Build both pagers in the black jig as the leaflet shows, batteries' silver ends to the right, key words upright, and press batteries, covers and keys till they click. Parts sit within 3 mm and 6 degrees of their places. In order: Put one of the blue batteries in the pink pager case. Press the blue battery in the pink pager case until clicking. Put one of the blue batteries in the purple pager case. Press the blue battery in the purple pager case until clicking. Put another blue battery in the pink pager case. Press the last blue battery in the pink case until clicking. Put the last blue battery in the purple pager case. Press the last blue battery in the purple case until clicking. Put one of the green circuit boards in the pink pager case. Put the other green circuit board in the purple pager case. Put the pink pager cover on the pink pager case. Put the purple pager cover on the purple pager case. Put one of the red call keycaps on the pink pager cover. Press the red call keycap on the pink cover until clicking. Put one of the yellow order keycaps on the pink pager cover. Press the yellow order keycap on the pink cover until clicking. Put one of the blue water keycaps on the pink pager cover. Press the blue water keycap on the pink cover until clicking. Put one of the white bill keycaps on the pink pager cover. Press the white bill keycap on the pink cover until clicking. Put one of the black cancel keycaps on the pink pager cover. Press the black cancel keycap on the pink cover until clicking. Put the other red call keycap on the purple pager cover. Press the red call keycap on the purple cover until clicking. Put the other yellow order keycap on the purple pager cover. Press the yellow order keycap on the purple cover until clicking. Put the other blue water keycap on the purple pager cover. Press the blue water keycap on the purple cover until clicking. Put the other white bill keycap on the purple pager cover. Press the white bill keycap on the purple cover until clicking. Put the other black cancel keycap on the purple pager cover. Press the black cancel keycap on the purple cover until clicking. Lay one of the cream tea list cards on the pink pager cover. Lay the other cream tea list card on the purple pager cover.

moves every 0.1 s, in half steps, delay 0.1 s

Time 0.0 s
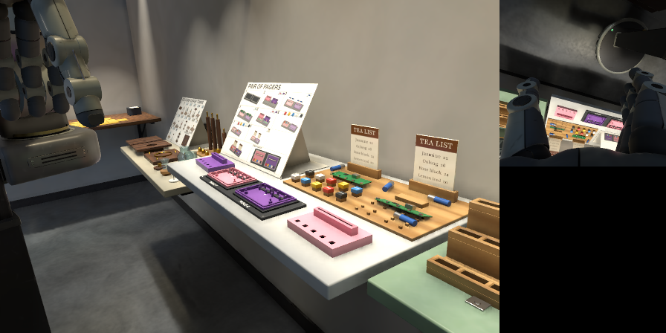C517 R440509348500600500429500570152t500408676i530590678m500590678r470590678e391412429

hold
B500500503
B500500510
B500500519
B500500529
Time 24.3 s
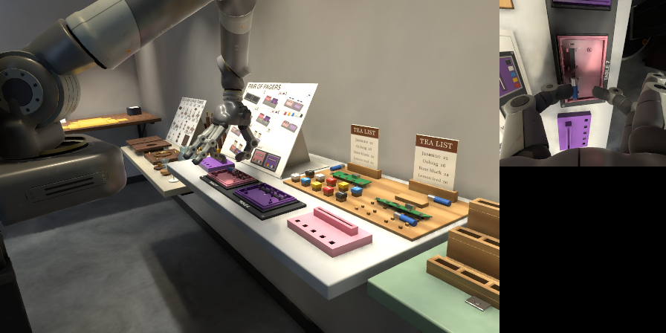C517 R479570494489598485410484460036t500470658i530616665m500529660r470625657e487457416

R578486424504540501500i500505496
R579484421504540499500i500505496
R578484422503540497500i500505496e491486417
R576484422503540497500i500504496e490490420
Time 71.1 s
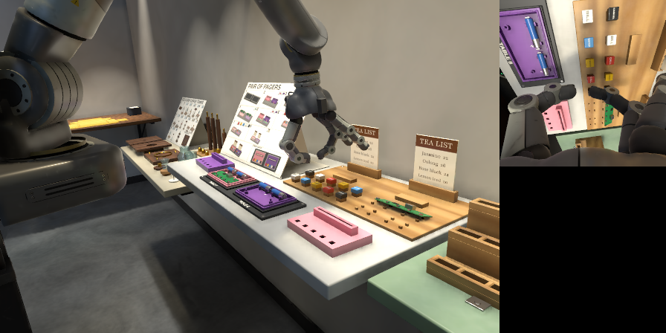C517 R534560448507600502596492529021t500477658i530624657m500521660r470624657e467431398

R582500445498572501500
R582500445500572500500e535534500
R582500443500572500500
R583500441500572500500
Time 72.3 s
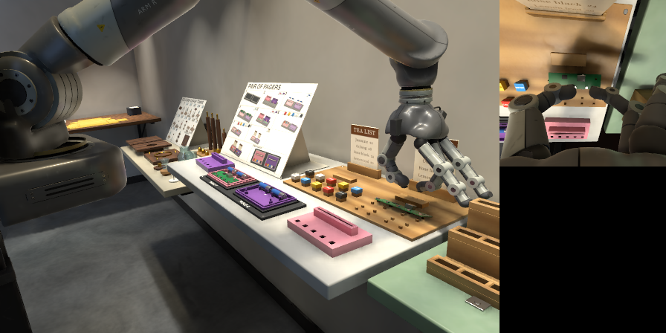C517 R578572418502600496550495413021t500477658i530624657m500521660r470625657e490458401

R498508501
hold
hold
hold
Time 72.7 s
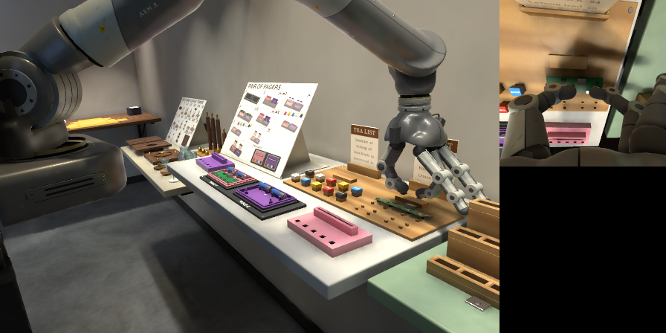C517 R578574418502600496550495413021t500477658i530624657m500521660r470625657e491459401

R500516500e505508488
R499530498e508514491
R499532498
R498522501
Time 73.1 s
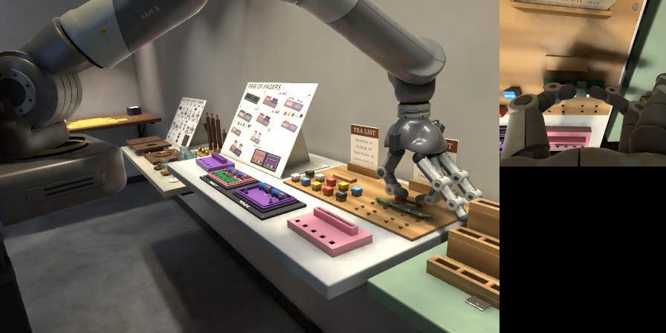C517 R578579417502600496550495413021t500477658i530624657m500521660r470625657e492461400

R498512501
R500504500
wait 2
Rt500504500m500496500
Rt500505500m500495500
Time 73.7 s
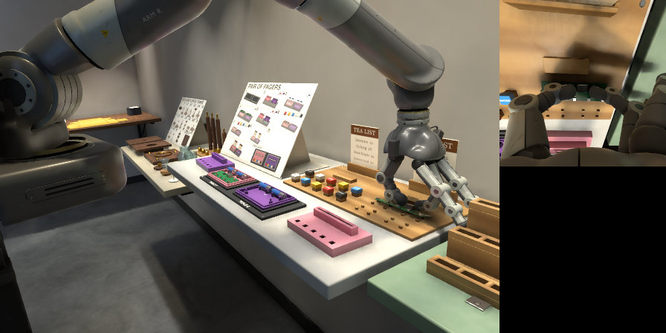C517 R577581418502600496550495413021t500477658i530624657m500521660r470625657e493463401

hold
R500500500t500504500m500495500
Rt500499499m500499499
Rt500501498i500497502m500496498r500497503
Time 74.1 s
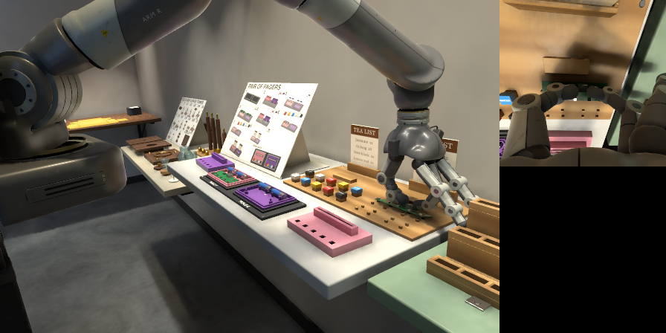C517 R577581418502600496550495413013t500481659i530624657m500517661r470625657e493463401

R500496500i500493506m500496497r500494505
R500476500t500503498i500493506m500495498r500493506
R500452500i500492506r500492506
R500430500t500503499i500492506m500496499r500492506
R492422502499500498500t500502499i500492506m500497499r500492506
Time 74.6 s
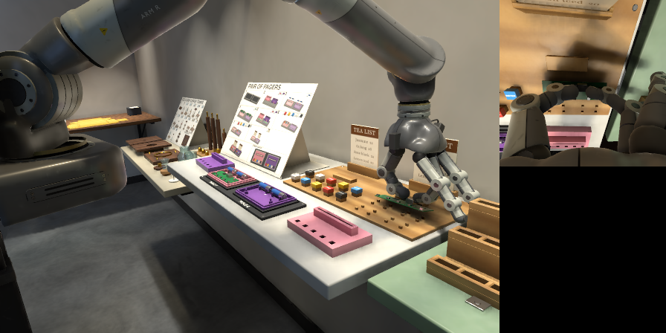C517 R578576418502600496550495413011t500481657i530617663m500515659r470618662e491460401

R464432512501500498500t500503499i500492505r500492505
R430448524505500495500t500502499i500494504r500492505
R407470533504500493500t500503499
R398488535504500493500i500497502e430424497
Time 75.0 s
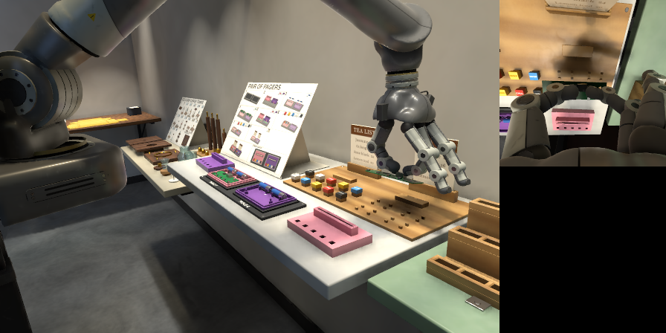C517 R570561420505600497550495413011t500481658i530608670m500515660r470608669e482446400

R394498538504500493500r500498501e432434496
R394500536504500493500m500496499
R394500536505500495500i500498501r500498501
R394500536505500495500
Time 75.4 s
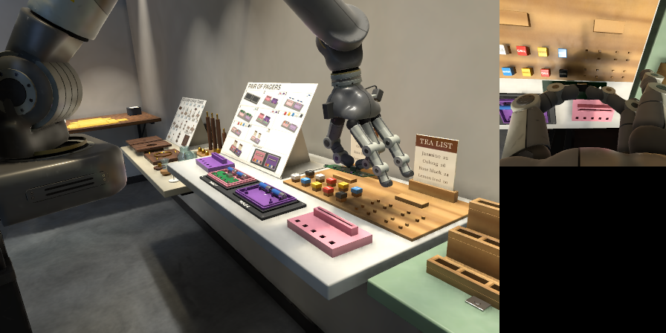C517 R547560428513599500549494413011t500481658i530605671m500515660r470605671e466430401

R394500536506500492500
R394500536506500492500
R394500536504500493500i500501499r500501500
R394502538504500493500m500496498
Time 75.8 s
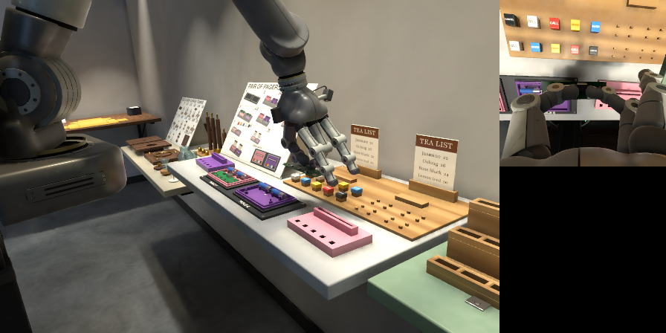C517 R524560436519598505549495413011t500481658i530604672m500515660r470604672e450420403

R396508536505500495500
R405518531505500495500
R443544520t500502499
R481564507
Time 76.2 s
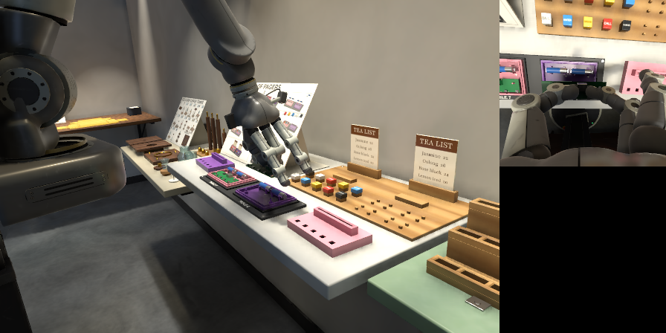C517 R502562444525597508548495413011t500481658i530605671m500515660r470605671e436415408

R501560502r500499500
R502538499
R499518498t500503499i500498501m500495497r500498501
R500506500i500496502m500496497r500497502
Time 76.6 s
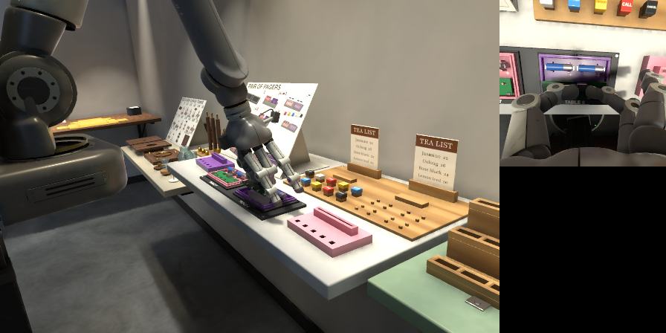C517 R499573445525597508548495413011t500481658i530605671m500515660r470604672e443419416

R500502500t500502499i500498501m500496498r500498501
Ri500500501r500500499
Ri500502499r500502499
hold
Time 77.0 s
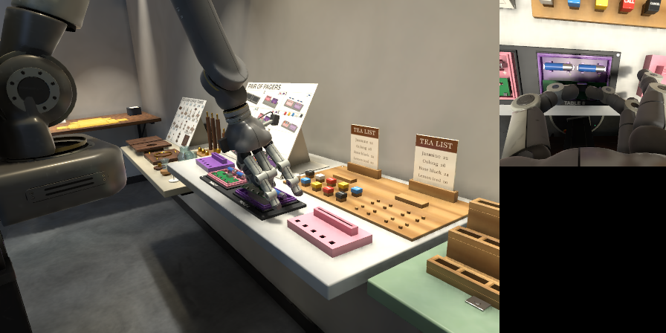C517 R499574445525597508548495413011t500481658i530603672m500515660r470602673e443420417

hold
R500502500503500497500
R500504500505498496500
R500504500508498498500
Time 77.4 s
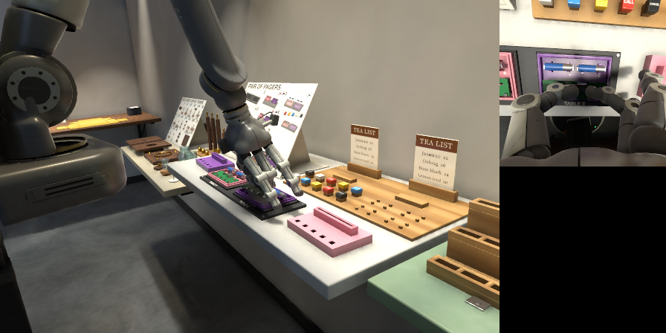C517 R499575445526596510548496413011t500481658i530604672m500515660r470604672e443420417

R499506498508500498500
R499508498
R498510501502500499500
R500510500
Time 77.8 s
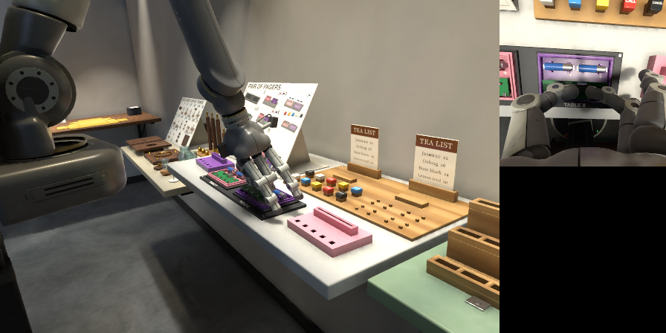C517 R499576445527595513549499413011t500481658i530604672m500515660r470604672e445420416

R499510498502500499500
R500506500
R500504500
hold
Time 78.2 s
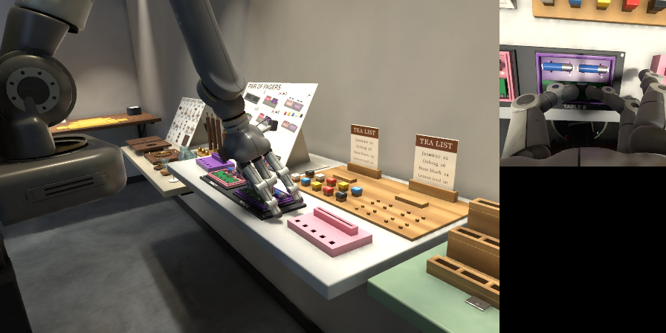C517 R499578445527595514549499413011t500481658i530604672m500515660r470604672e446421418

hold
Ri500501500m500497499r500501499
Rt500501500i500501500m500499500r500501500
Rt500499500i500499500m500501500r500500501
Rt500497500i500499500m500502500r500499500
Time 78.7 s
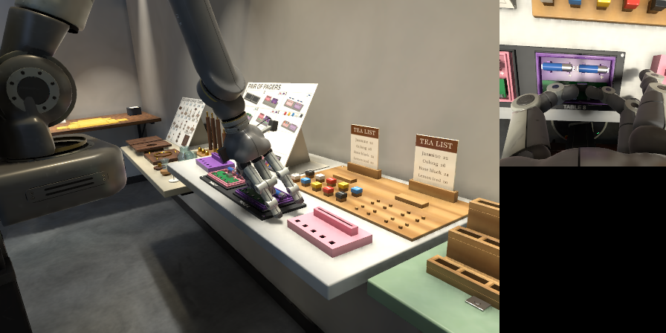C517 R499578445527595514549499413011t500481658i530605671m500515660r470605671e446421418

Rt500496500m500504500
Rt500496500i500509495m500506500r500507495
Ri500515491r500515490
Ri500516489m500503500r500517488
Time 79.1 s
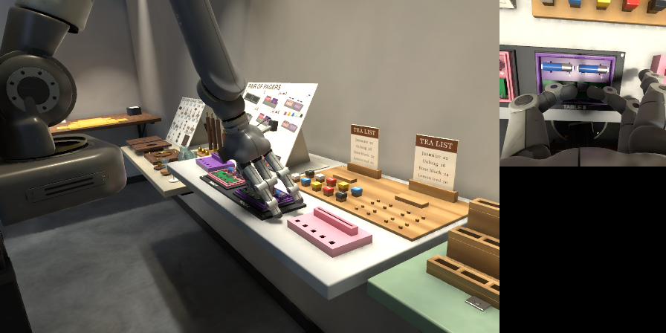C517 R499578445527595514549499413017t500478658i530605671m500518660r470604671e446421418

Ri500512491r500513490
Ri500506495r500508493
R500496500r500505496
R500482500i500504496
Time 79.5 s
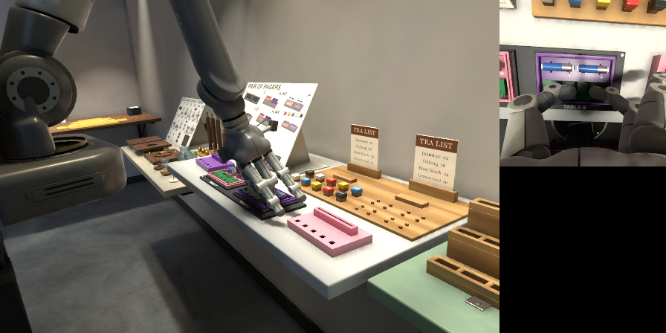C517 R499578445527595514549499413021t500477658i530621661m500521660r470622659e446421418

R500470500
R500468500
R500476500i500504496
R500488500i500503497
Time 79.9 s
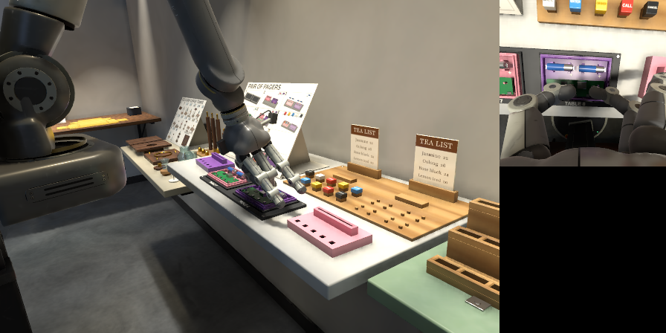C517 R499573445527595514549499413021t500476658i530621660m500521660r470625657e443418413

hold
hold
R500500500i500505496
Rt500492508m500508507
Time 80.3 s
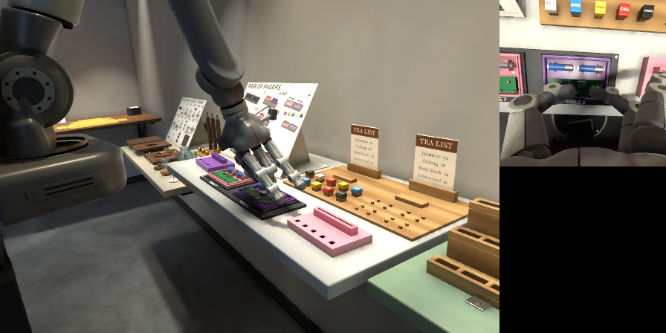C517 R499571445527595514549499413021t500476658i530620661m500521660r470625657e442418411

Rt500474518m500529518
Rt500449520m500548519
Rt500442512m500555511
Rt500453502
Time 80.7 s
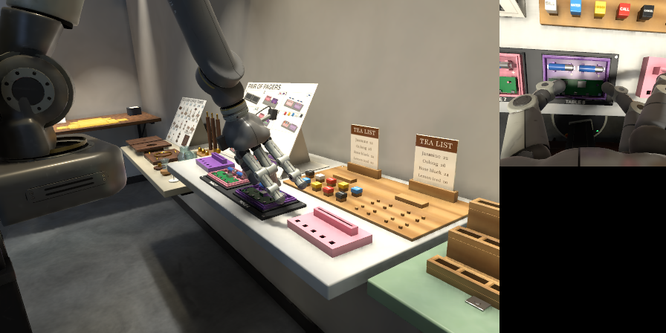C517 R499571445527595514549499413086t500446678i530625657m500555679r470625657e442418411

Rt500472497m500526498
Rt500487497
Rt500495498
R501500498500498500500t500503499m500496499
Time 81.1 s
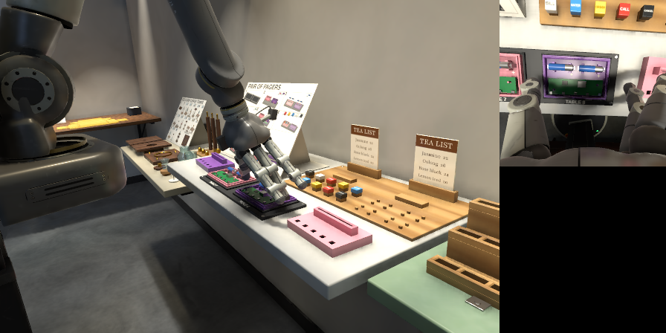C517 R499571445527595514549499413152t500408677i530625657m500590678r470625657e442418411

R506498492498492501500t500511499m500488499
R513494486499486502500m500489499
R518494482499484502500t500510499m500489499
R520494482499484502500t500508500m500488500
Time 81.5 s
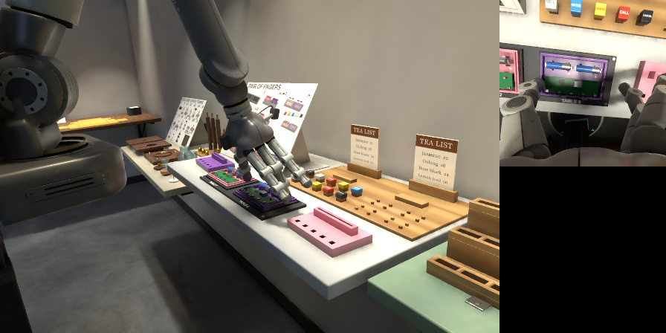C517 R501570443525596515555499416137t500418676i530625657m500579678r470624657e444418407

R521492479497480503500t500508500m500487500
R526490474495476504500t500507500m500487500
R529488471497472505500t500507499m500487500e518508447
R534486465497468505500t500507499m500487500
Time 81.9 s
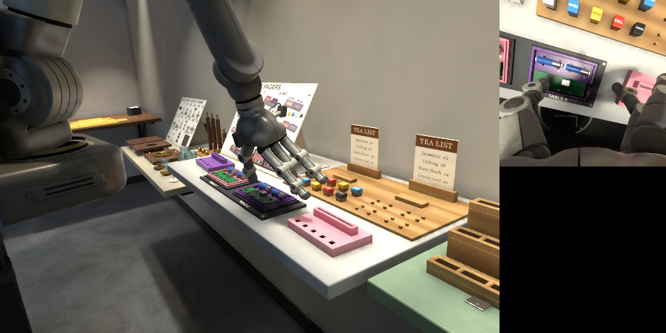C517 R506569438521597516568498427114t500427676i530625657m500564678r470624657e448419396

R537486462495462505500t500508500m500487501
R540484459493460504500t500509500m500487500
R542484457493460504500t500509500m500488500
R540484459493460504500t500510500m500488500
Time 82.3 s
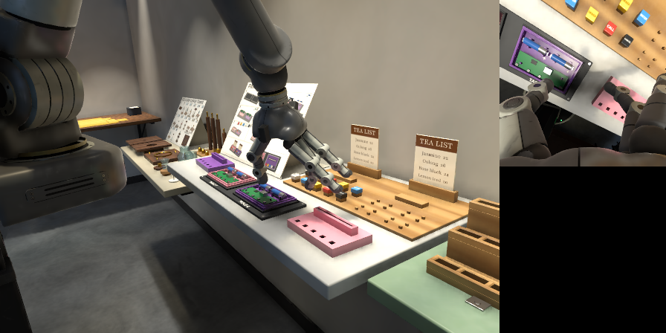C517 R514565430513598517586498449091t500435676i530625657m500549678r470624657e452421384

R540484459490460503500t500510500m500488500
R542486459490460503500t500510500m500488500
R540486459492460502500t500510500m500488500
R538486460492460500500t500511500m500489500
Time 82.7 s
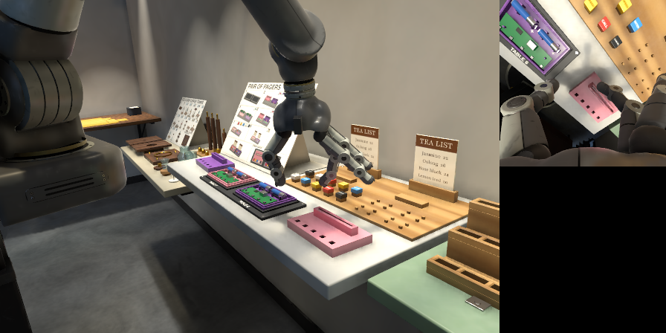C517 R523562420505599513597498478067t500445676i530625657m500535678r470624657e456425376

R537486460492460500500t500512500m500495500
R533490462491462498500t500512500m500496500
R531494462491462498500t500512500m500498500
R525498464491460498500t500512500
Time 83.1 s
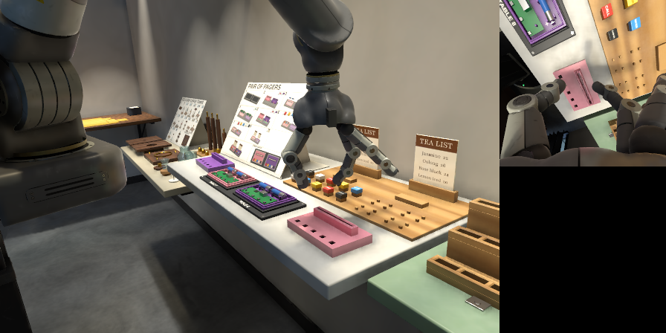C517 R531559412502600509600497508046t500458676i530625657m500527678r470624657e460429371

R518506468491460498500t500512500e512514482
R507520473491462496500t500503499i500499501m500493498e510514485
R495532476493464496500t500513496i500496503m500476492r500496504e509510489
R494534485495476497500t500502500i500499500m500498500r500500499
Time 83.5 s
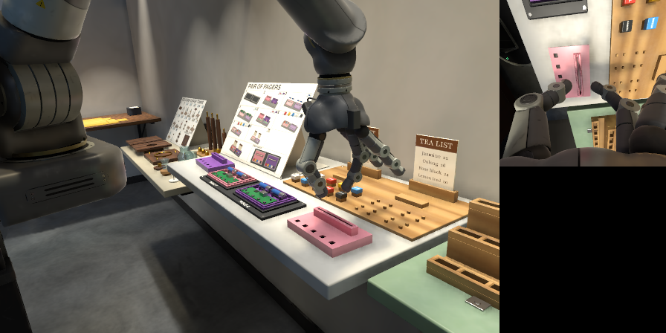C517 R534562405502600503593497538032t500468676i530625657m500523677r470624657e462432368

R496528495498490499500t500513497i500498502m500487496r500497503
R498518501t500500502i500503498m500514504r500502498
R500508500
Rt500496502
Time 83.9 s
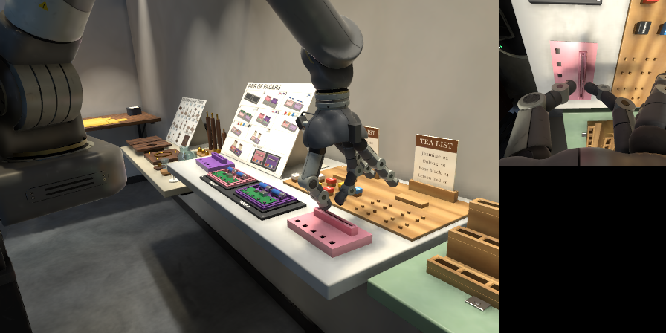C517 R533567403503600502589497545018t500476674i530624657m500516676r470623658e465434367

Rr500503497
Ri500501499r500505496
hold
R498502501r500503497
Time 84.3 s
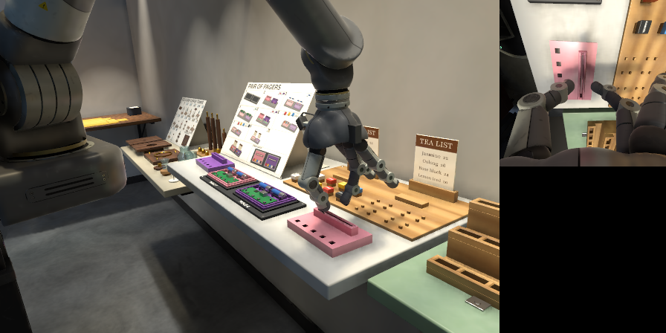C517 R533567403503600502589497545030t500473676i530623658m500525678r470623658e465434367

R498518501
R500534500i500502498
R500536500500498500500
R500528500
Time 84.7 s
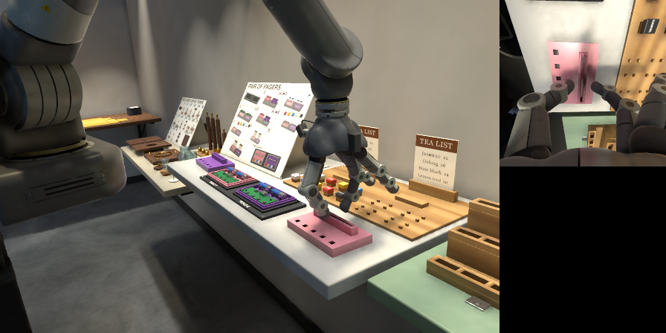C517 R533572403503600502589497545030t500473676i530623659m500525678r470625657e467436367

R500516500
hold
R500502500
hold
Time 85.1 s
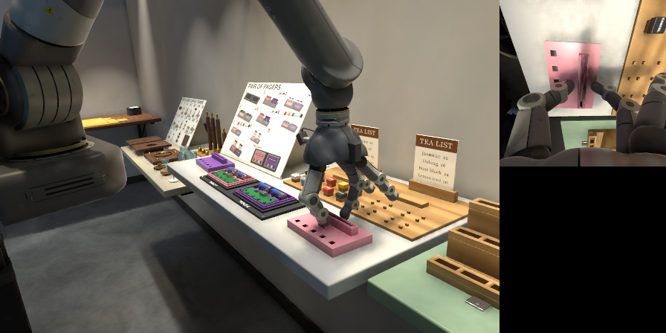C517 R533575403503600502589497545030t500473676i530623659m500525678r470625657e469438367

hold
Rt500504500i500502498m500497500
Rt500505500m500495500
Rt500505500
Rt500505500m500495500
Rt500505500m500495500
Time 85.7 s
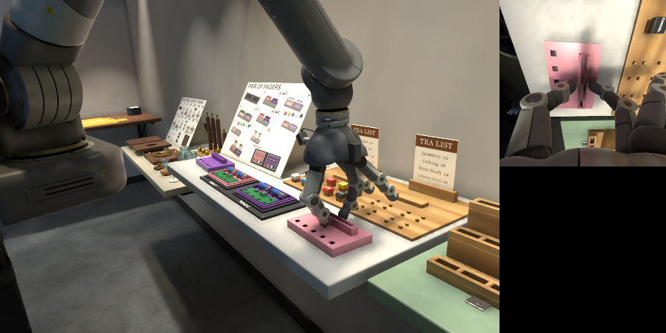C517 R533575403503600502589497545021t500477676i530622660m500521678r470625657e469438367

Rt500505500m500495500
Rt500505500m500495500
Rt500501500m500499500
Rt500508497i500501499m500488495r500497503
Rt500516493i500498502m500475488r500493506
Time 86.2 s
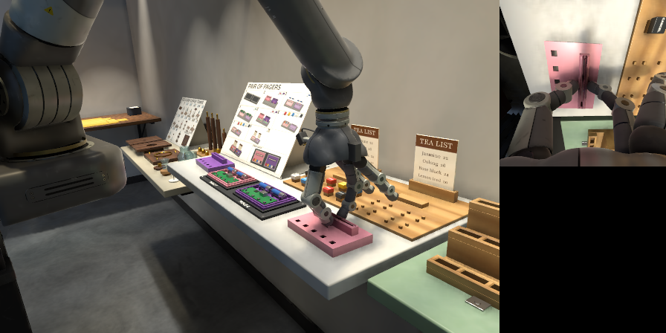C517 R533575403503600502589497545014t500481676i530622660m500518679r470625657e469438367

R500498500t500523489i500494505m500465481
R500478500i500492506m500467482r500492506
R500452500t500523489i500491506m500467482r500492506
R498428501i500494505r500492506e460468499
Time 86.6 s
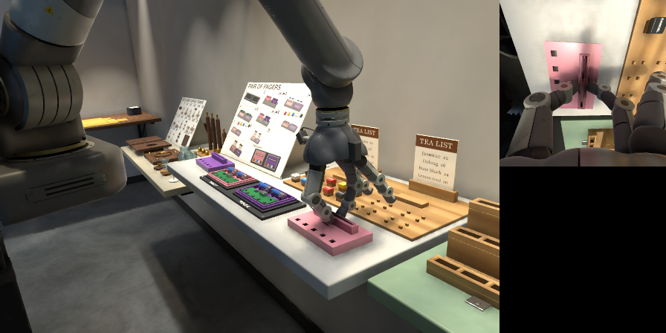C517 R533574403503600502589497545010t500482675i530616665m500516677r470618663e468437367

R497416503i500498501r500492505e454464501
R486420525i500501499r500492505e456462515
R471434552i500499501r500492505e460464528
R455460577i500495503r500492505e471472535
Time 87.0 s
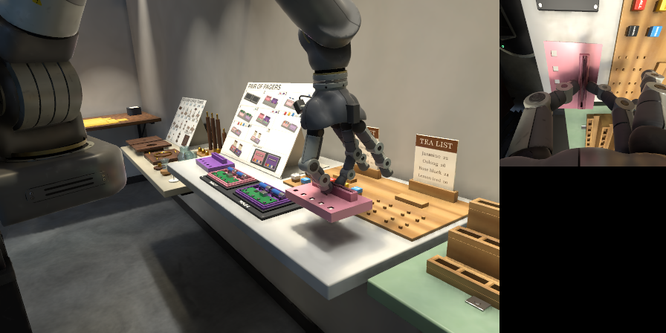C517 R532557405503600502589496545010t500482675i530608670m500516677r470608669e459429368

R449484590500498500500i500495503r500492505e484480540
R446496594i500498501r500494503e491484542
R446498596i500498501e495488541
R444500595
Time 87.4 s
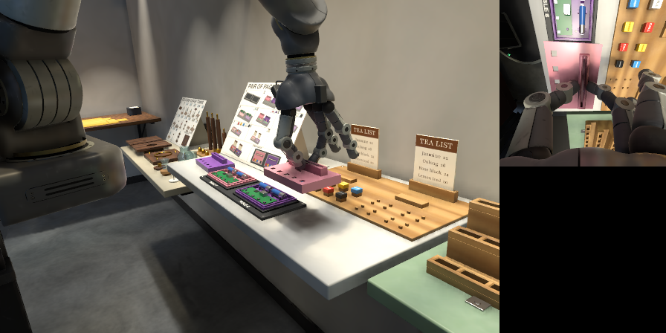C517 R521552424504600502589496546010t500482675i530604673m500516677r470599675e454424377

R444500595501498502500i500497501r500498501
R446500594
R446500594500498500500i500497501r500497501
R446498594i500496502e507502540
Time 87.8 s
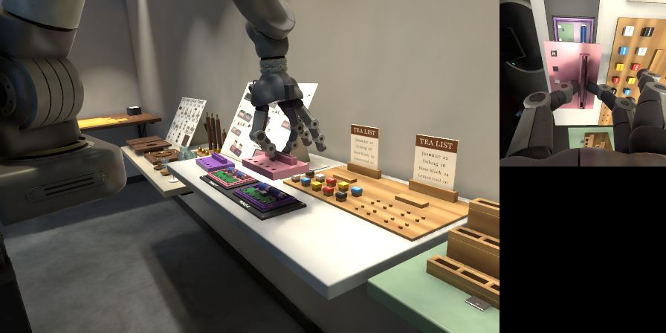C517 R509552445503600501588497547010t500482675i530601673m500516677r470597676e454422387

R444498595i500495502
R446500594
R446500594502498501500i500496501
R444500595
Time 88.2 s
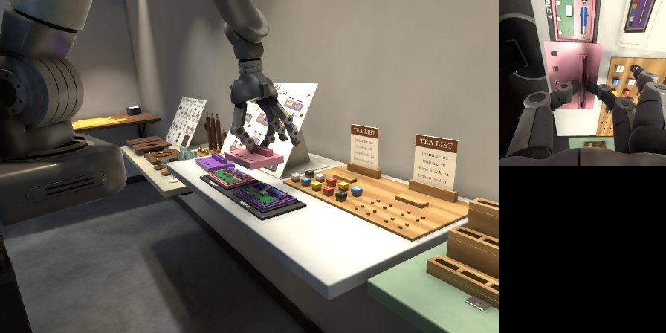C517 R497552466503600501588497547010t500482675i530596676m500516677r470595676e455423397

R446500594500498500500e515516552
R446506594e520520555
R450518587502498499500
R468540555
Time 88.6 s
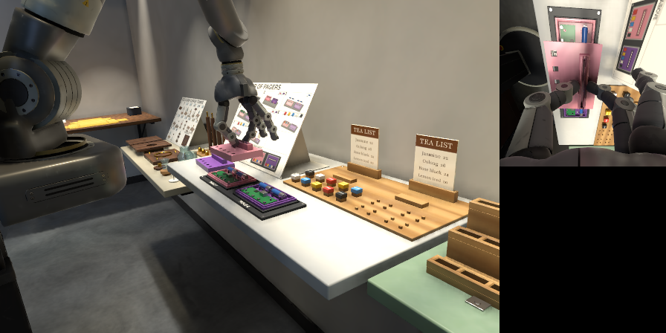C517 R485552486503600501588497548010t500482675i530594676m500516677r470595676e458426409

R488560518
R500556500
R501540498
R499520498
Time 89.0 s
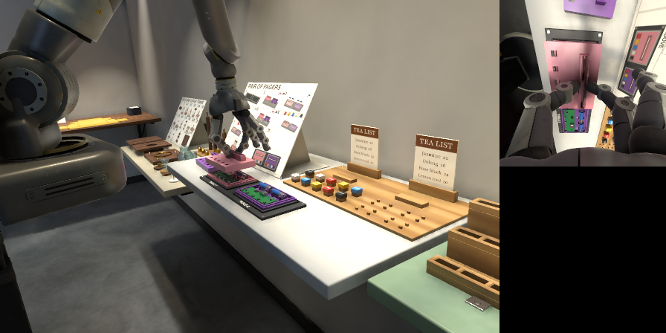C517 R481563494503600501587497549010t500482675i530594676m500516677r470595676e463431418

R501506498
R501500498
hold
hold
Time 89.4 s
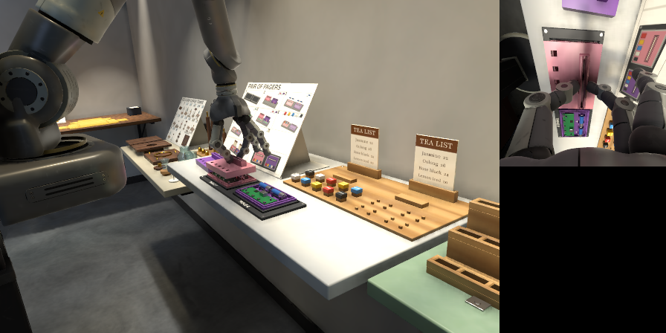C517 R481566493503600502587496549010t500482675i530594676m500516677r470595676e464432419

R500512500
R500524500498500501500
R500526500
R500520500
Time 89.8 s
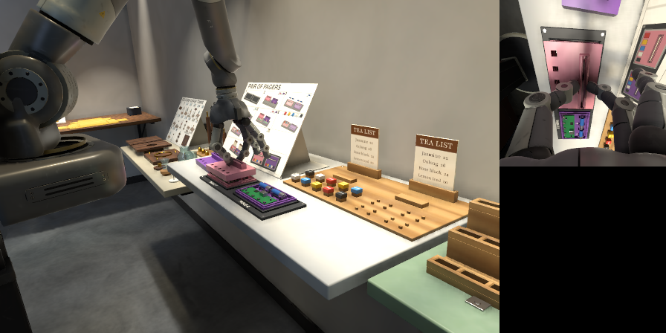C517 R481569493503600501587497549010t500482675i530594676m500516677r470595676e465434420

R499520498
R499526498e514516506
R500536500
R500544500
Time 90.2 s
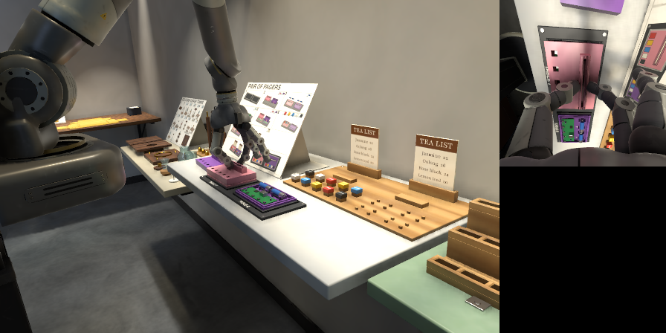C517 R480571493503600501587497549010t500483674i530594676m500517677r470595676e467436421

R502546499
R502544501
R502532501
R502520499
